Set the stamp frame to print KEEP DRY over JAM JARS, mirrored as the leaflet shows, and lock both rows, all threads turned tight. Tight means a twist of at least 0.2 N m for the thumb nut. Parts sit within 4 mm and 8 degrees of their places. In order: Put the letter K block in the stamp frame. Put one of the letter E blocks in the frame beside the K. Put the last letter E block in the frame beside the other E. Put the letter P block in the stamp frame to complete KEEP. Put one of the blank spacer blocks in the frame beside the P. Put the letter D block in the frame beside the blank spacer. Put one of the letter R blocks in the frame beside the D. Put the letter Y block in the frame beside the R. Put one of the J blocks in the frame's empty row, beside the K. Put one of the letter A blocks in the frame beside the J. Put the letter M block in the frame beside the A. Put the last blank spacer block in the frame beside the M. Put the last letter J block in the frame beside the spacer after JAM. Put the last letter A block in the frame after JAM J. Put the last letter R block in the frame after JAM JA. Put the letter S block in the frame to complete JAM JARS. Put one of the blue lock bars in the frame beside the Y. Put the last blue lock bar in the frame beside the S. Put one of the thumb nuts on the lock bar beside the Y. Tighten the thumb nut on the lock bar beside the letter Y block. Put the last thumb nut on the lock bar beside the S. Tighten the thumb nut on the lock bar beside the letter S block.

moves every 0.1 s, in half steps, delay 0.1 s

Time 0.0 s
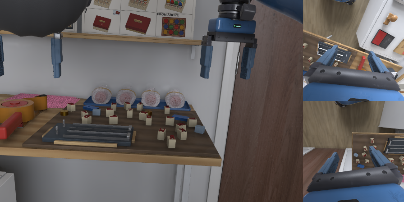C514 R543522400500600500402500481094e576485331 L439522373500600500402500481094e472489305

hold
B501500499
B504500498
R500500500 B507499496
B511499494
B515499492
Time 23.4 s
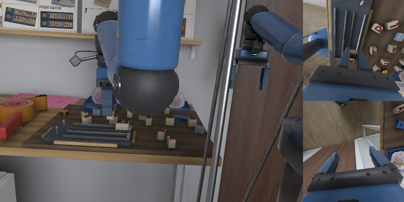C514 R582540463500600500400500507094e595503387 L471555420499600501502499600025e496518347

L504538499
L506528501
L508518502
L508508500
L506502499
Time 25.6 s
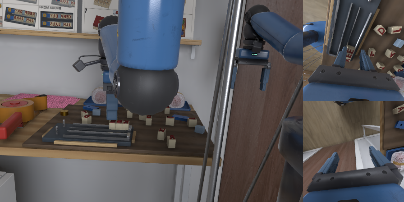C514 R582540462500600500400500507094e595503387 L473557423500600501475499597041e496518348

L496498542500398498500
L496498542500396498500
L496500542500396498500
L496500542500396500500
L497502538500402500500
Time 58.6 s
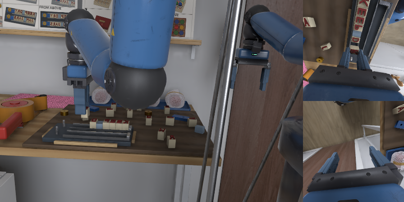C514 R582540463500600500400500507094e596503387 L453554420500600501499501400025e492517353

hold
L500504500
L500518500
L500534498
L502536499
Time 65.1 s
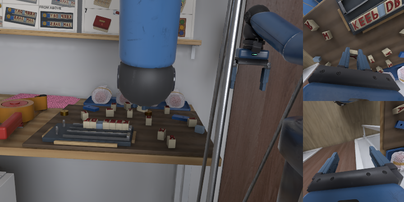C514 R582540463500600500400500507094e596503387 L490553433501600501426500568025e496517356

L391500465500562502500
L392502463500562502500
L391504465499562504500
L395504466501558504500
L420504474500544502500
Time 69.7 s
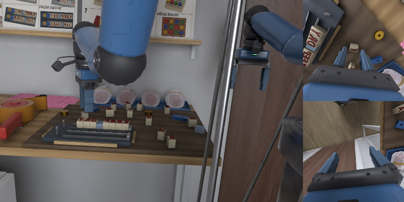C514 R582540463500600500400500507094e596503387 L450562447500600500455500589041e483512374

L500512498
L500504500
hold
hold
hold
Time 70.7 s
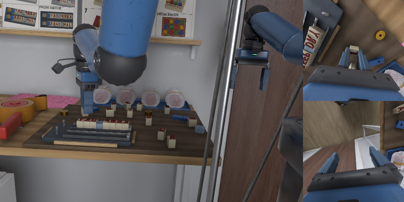C514 R582540463500600500400500507094e595503387 L450561447500600501456499590025e483512374

L506464491500484500500
L513474482500466500500
L525486467500436500500
L536494453500408500500
L540498444499396498500
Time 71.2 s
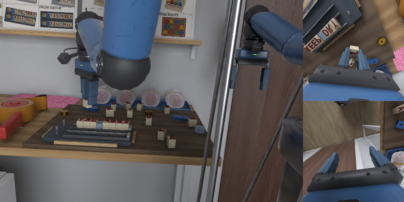C514 R582540463500600500400500507094e595503387 L454554441499600501426499567025e485514371

L540496444499394498500
L542498444500394498500
L542500446500394498500
L540500446499394498500
L540500446499396498500
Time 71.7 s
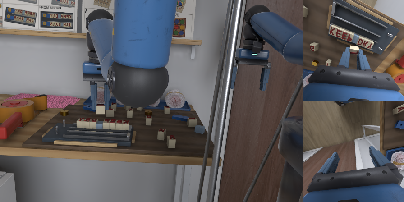C514 R582540463500600500400500507094e596503387 L465553426500600501404500473025e493517355

L540502446500396500500
L540504446500396500500
L542504444500398498500
L539504448500404498500
L528502462500428498500
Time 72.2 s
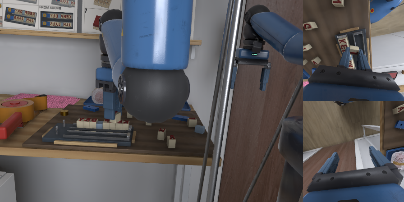C514 R582540463500600500400500507094e595503387 L476554411500600501469501405025e499518338

L516502477500454498500
L509502490500478500500
L503500497498494500500
hold
hold
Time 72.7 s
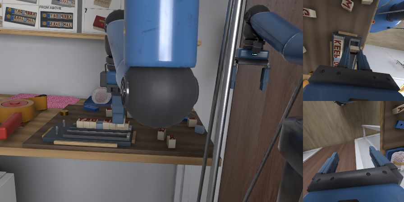C514 R582540463500600500400500507094e595503387 L480554406500600500499500400025e501517331

L500518500
L502536500
L504536501502500500500
L504528499
L507518498
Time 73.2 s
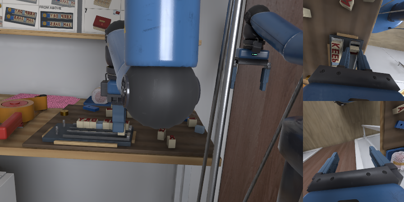C514 R582540463500600500400500507094e596503387 L480561406500600501499501400025e501516330

L510508500
hold
L502500500500500500513
L502500499
hold
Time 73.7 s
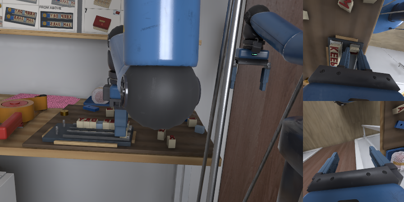C514 R582540463500600500400500507094e595503387 L481563406500600501499501400025e501516329

hold
hold
hold
L500492500
L500484500
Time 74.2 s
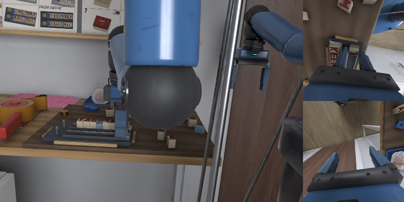C514 R582540463500600500400500507094e596503387 L482563406500600501499501400038e501516329

L500478500500500500503
L500476502500502500500
L494480515500512500500
L490486533500524500500
L481492561498546500500
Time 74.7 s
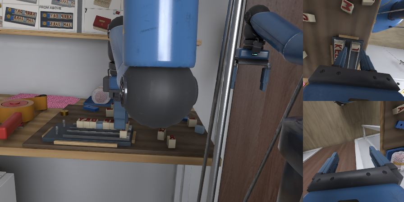C514 R582540462500600500400500507094e596503387 L481557408500600501492501400041e500517331

L474494590498568500500
L471494602500576500500
L469496602501576502500
L469498602501578502500
L471500602500578500500
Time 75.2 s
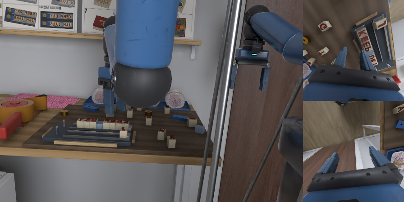C514 R582540463500600500400500507094e595503387 L474556434500600500433500426041e494517355

L470500600500578500500
L471502596502574500500
L478502573502556500500
L487500544502534500500
L494500517502516500500
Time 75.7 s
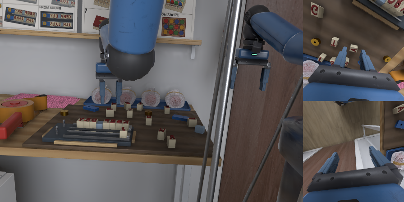C514 R582540463500600500400500507094e596503387 L467557458500600500402500480041e487511380

L500498502
L500498498
hold
L500504500
L500524502500504500500
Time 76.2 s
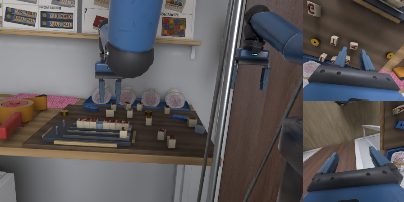C514 R582540462500600500400500507094e596503387 L466557459500600501401500484041e487510382

L501544502500506500500
L502540500500504500500
L500526498500502500472
L500512498
hold
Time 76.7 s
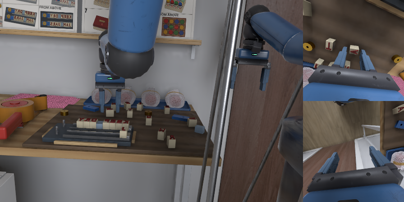C514 R582540463500600500400500507094e595503387 L466565459500600500401500487041e487510382

hold
hold
hold
L500498500
L500484500
L500468500
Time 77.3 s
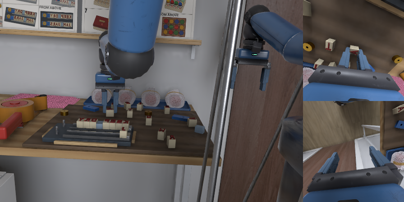C514 R582540463500600500400500507094e596503387 L467565459500600500401500487025e487510382

L500458498
L501456496500498500500
L503464480500486500500
L506474458500468500500
L514486419500440500500
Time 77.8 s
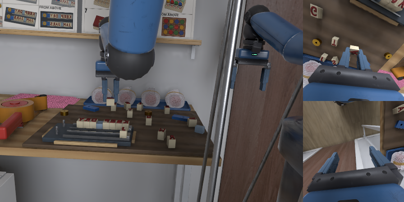C514 R582540463500600500400500507094e596503387 L467555456500600501402500479025e487510381

L520492385498414500500
L522496369498402500500
L522500365499398498500
L522504367499398498500
L520506375498402500500
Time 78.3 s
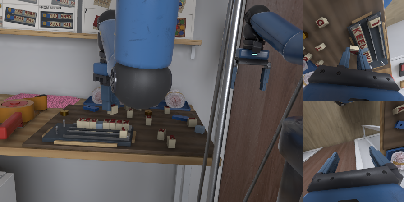C514 R582540462500600500400500507094e595503387 L472553424500600501451501413025e494517354

L516506407498426500500
L510506443500454500500
L505504472500476500500
hold
hold
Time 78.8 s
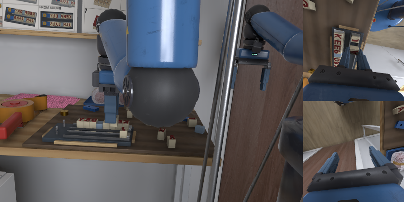C514 R582540462500600500400500507094e596503387 L475554406500600501499501400025e501517333

hold
L500518500
L502536500
L504536499
L506528499
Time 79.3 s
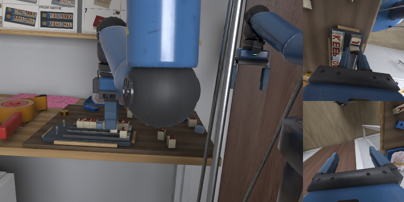C514 R582540463500600500400500507094e595503387 L475560406500600501499501400025e501517332

L506518499
L508508500
L506502499
L504500501500500500513
hold
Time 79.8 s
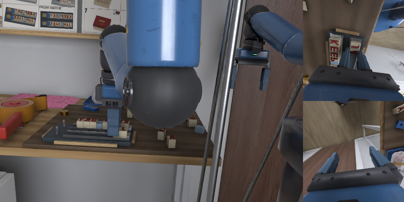C514 R582540463500600500400500507094e595503387 L477563406500600501499501400025e501516330

hold
hold
hold
L500500498
hold
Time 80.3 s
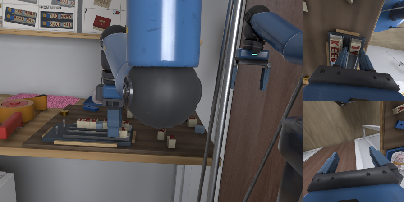C514 R582540463500600500400500507094e596503387 L477563406500600501499501400038e501516331

hold
hold
L500490500
L500482500500500500495
L500480500
L502478500500502500500
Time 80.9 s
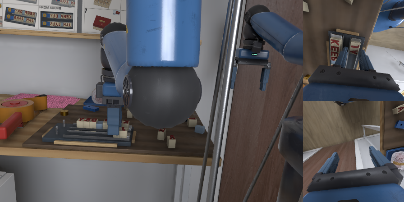C514 R582540463500600500400500507094e596503387 L477561406500600501499501400038e501516331

L516480504500504500500
L535484509500510500500
L568488517500518500500
L599494526500524500500
L610500529500526500500
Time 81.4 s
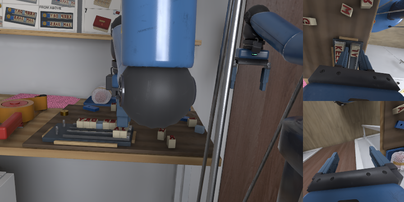C514 R582540463500600500400500507094e595503387 L486556408500600501491501400033e499517331

L606504528499524498500
L582504520499518498500
L549502512500510498500
L521502505
hold
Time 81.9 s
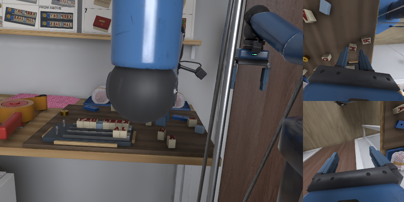C514 R582540463500600500400500507094e595503387 L509557414499600501472500404033e495518338

hold
hold
L502522500
L502544500500498500500
L500542498
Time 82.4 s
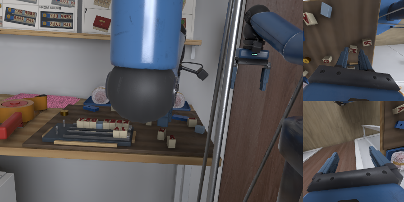C514 R582540463500600500400500507094e595503387 L510559415500600501472501404033e495517337

L500528500500500500480
L500512500
hold
hold
hold
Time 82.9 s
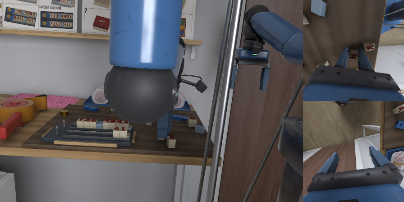C514 R582540463500600500400500507094e596503387 L510566414500600500473500404032e495517336

hold
L500498500
L500484500
L500468500
L500460498
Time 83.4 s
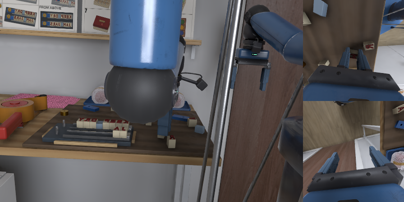C514 R582540463500600500400500507094e596503387 L510563414500600501473501404025e495517336

L499456498500502500500
L494464499500514500500
L486476499500530500500
L471486493500560502500
L459492490500586502500
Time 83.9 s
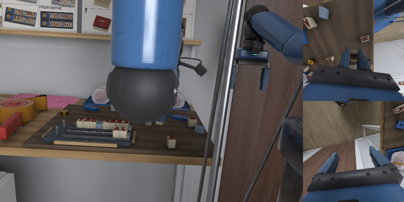C514 R582540463500600500400500507094e596503387 L508554414500600501456501410025e495518338

L453496489500596502500
L453498491500600502500
L453498491500600502500
L453498489500598502500
L455500489500598502500
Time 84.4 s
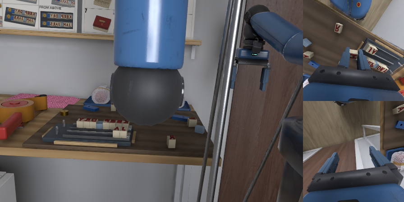C514 R582540463500600500400500507094e596503387 L495553411500600501402501481025e497517334

L455500491500598502500
L453500491500598502500
L453500491500598502500
L453502491500598502500
L453502491501598502500
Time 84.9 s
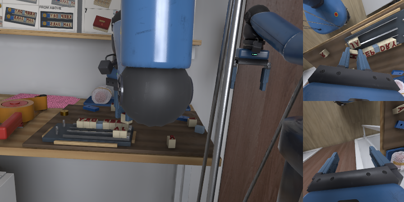C514 R582540463500600500400500507094e596503387 L482554409500600500426500568025e499517333

L455502489501598502500
L457502490500592502500
L466502494500570502500
L478500497500544500500
L490500498500522500500
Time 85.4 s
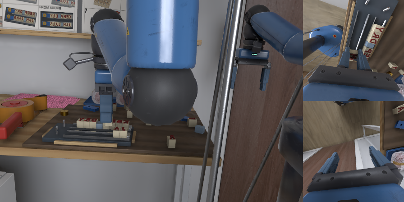C514 R582540463500600500400500507094e596503387 L471554406500600501496499600025e501517335

hold
hold
hold
L502518499
L504538499
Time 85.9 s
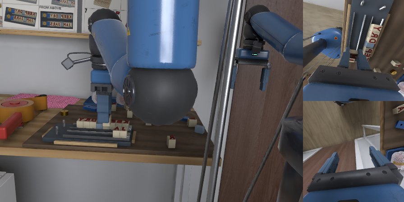C514 R582540463500600500400500507094e596503387 L471555406500600501502499600025e501517335

L506538499
L506528499
L506516499
L508508500
hold
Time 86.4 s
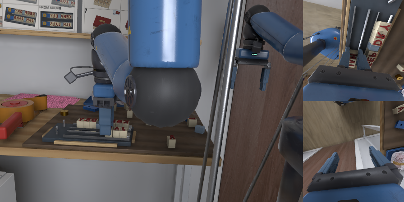C514 R582540463500600500400500507094e595503387 L472563406500600501502499600025e502517333

L504502499500500500513
hold
hold
hold
hold
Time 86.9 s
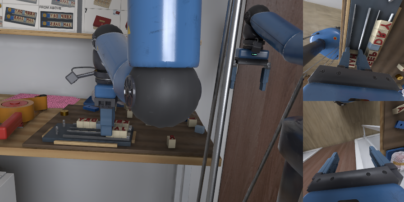C514 R582540463500600500400500507094e595503387 L473563406500600501501499600027e502517332

hold
L500498500
hold
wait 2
L500492500
L500482500500500500503
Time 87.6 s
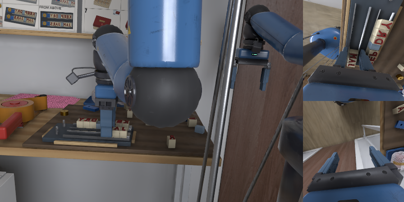C514 R582540463500600500400500507094e596503387 L473563406500600501501499600038e502517332

L500478500
L502478500
L516482504500494500500
L534486512500488500500
L564490524500478500500
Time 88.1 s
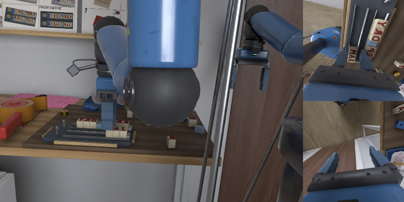C514 R582540463500600500400500507094e596503387 L474558407500600501500499600041e501517333

L592492535500466500500
L604496540500460498500
L605498542500458498500
L605498542499456498500
L606498540500452498500
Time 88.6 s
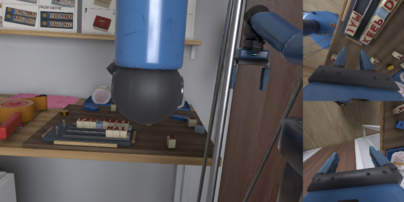C514 R582540463500600500400500507094e595503387 L498556416499600501469499595041e496518338

L607500541500448498500
L607502543500446498500
L605502542500444498500
L600504539500444498500
L577502529500456498500
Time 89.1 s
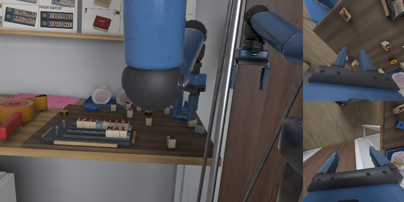C514 R582540463500600500400500507094e595503387 L527557427499600500428499569041e500517354

L547500518500472498500
L520500509501486496500
hold
hold
L500500500500500500500
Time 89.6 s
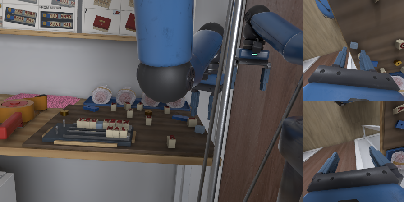C514 R582540463500600500400500507094e596503387 L539557431500600500413500550041e504516361

L500504500
L500524500
L500544500
L500542500
L500530500500500500472
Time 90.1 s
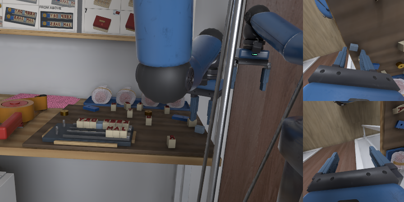C514 R582540463500600500400500507094e596503387 L539562431500600500413500550041e504516360

L500514500
hold
hold
hold
hold
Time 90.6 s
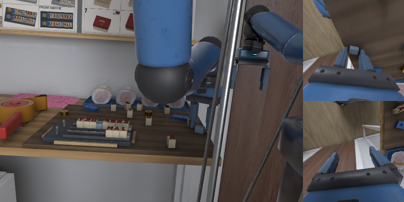C514 R582540463500600500400500507094e595503387 L539566431500600500413500550030e504516360

hold
hold
L500498500
L500484500
L500470500
L500460498
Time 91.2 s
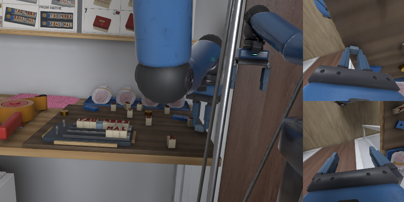C514 R582540463500600500400500507094e595503387 L539564431500600500413500550025e504516360

L497456497500498500500
L483462494500488500500
L464474487500474500500
L430486475500450500500
L398494463500428500500
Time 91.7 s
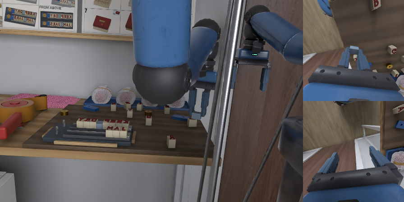C514 R582540463500600500400500507094e596503387 L533554429500600501407500537025e503517359

L384496459500416500500
L382498459500410500500
L382500459500406502500
L384500459498404501500
L384502459498400501500
